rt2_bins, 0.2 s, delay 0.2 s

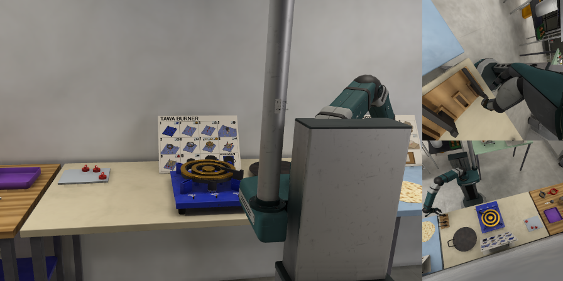R 440 -408 927, 36 39 -85, -92 -1 -40, 17, tips 15 24 124, 15 69 126, 7 43 74. Base. Camera -855 432 1464, 96 -14 -26, -14 -99 3

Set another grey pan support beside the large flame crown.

0 129 128 117 128 128 128 211 128 128 128 128 128 128 128 128 128 128 128 128
